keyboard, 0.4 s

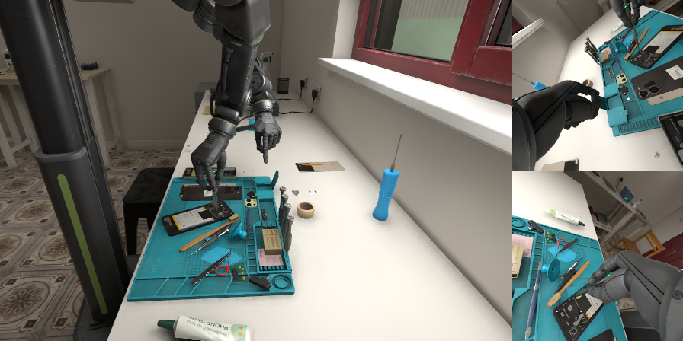R -88 327 565, 4 100 -1, -59 2 -81, 3, tips 12 31 104, 20 45 106, 5 47 105, -8 35 52, -18 34 47. L 26 338 781, -6 100 -1, -38 -1 92, 0, tips 28 -65 79, 24 -89 104, 5 -33 54, -8 -32 49, -18 -31 46. Base. Camera 1180, 1 45 89, 100 -2 0

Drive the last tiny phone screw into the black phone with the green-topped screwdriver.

R> f3 x3
